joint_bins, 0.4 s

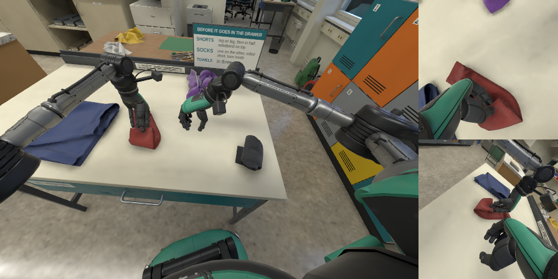R joints 73 52 -64 111 81 -62 -9, 498 -91 860, -1 0 -100, 47 88 -1, 28, tips 15 25 124, 21 68 126, 4 68 126, -13 69 122, -27 70 109. L joints 82 14 -65 55 65 -98 25, 577 87 818, -63 13 -76, -75 16 64, 2, tips 15 -39 125, 21 -56 126, 4 -56 127, -13 -55 122, -29 -57 110. Torso joints 188. Base. Head -17 41. Camera 163 -25 1226, 58 -22 -79, -29 -96 6

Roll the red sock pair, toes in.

128 128 128 128 128 128 128 73 128 128 128 128 128 128 128 128 128 128 128 128 128 128 128 128 128 128 128 128 128 128 57 128 133 128 128 124 128 128 126 126 129 125 128 129 126 127 128 128 128 128 128 128
